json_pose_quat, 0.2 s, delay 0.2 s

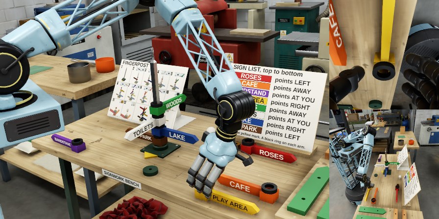R 552 -260 68, -12 32 -94, -94 -34 0, 70, tips 0 -47 176, 30 45 178, 0 46 178, -30 46 178. Base. Camera -79 -1100 711, 47 81 -36, 85 -53 -7
{"arm": {"position": [0.552, -0.260, 0.068], "rotation": [0.097, -0.806, 0.566, 0.141], "gripper": 0.070, "thumb": [0.000, -0.047, 0.176], "index": [0.030, 0.045, 0.178], "middle": [0.000, 0.046, 0.178], "ring": [-0.030, 0.046, 0.178]}, "base": [0.000, 0.000, 0.000]}

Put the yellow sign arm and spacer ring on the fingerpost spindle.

{"arm": {"position": [0.552, -0.260, 0.046], "rotation": [0.097, -0.804, 0.570, 0.140], "gripper": 0.060, "thumb": [0.000, -0.042, 0.176], "index": [0.030, 0.040, 0.178], "middle": [0.000, 0.041, 0.178], "ring": [-0.030, 0.041, 0.178]}}
